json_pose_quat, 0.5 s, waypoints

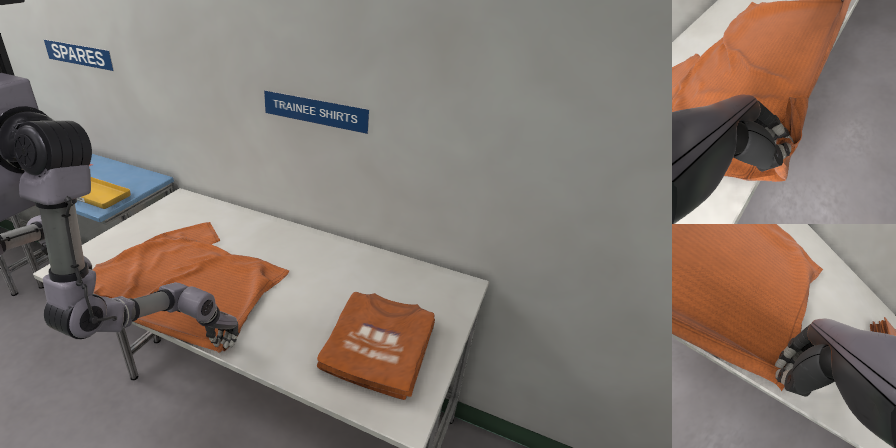R 300 -290 831, -20 0 -98, 98 0 -20, 0, tips 15 45 122, 22 59 125, 5 59 125, -11 54 121, -30 55 109. L 234 224 882, -41 0 -91, -75 57 34, 0, tips 16 -49 120, 21 -58 126, 5 -59 126, -11 -52 121, -29 -53 109. Base. Camera -455 -1054 1900, 76 38 -53, 46 -89 2
{"right": {"position": [0.300, -0.290, 0.831], "rotation": [0.071, -0.703, -0.704, 0.072], "gripper": 0.000, "thumb": [0.015, 0.045, 0.122], "index": [0.022, 0.059, 0.125], "middle": [0.005, 0.059, 0.125], "ring": [-0.011, 0.054, 0.121], "little": [-0.030, 0.055, 0.109]}, "left": {"position": [0.234, 0.224, 0.882], "rotation": [0.184, 0.456, -0.865, -0.098], "gripper": 0.000, "thumb": [0.016, -0.049, 0.120], "index": [0.021, -0.058, 0.126], "middle": [0.005, -0.059, 0.126], "ring": [-0.011, -0.052, 0.121], "little": [-0.029, -0.053, 0.109]}, "base": [0.000, 0.000, 0.000]}

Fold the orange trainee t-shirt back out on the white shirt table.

{"right": {"position": [0.300, -0.289, 0.831], "gripper": 0.014, "thumb": [0.015, 0.032, 0.124], "index": [0.022, 0.060, 0.125], "middle": [0.005, 0.061, 0.125], "ring": [-0.012, 0.061, 0.121], "little": [-0.031, 0.061, 0.109]}, "left": {"position": [0.234, 0.225, 0.883], "rotation": [0.183, 0.456, -0.865, -0.099], "gripper": 0.016, "thumb": [0.015, -0.030, 0.125], "index": [0.021, -0.061, 0.125], "middle": [0.005, -0.061, 0.126], "ring": [-0.012, -0.060, 0.121], "little": [-0.031, -0.061, 0.109]}}
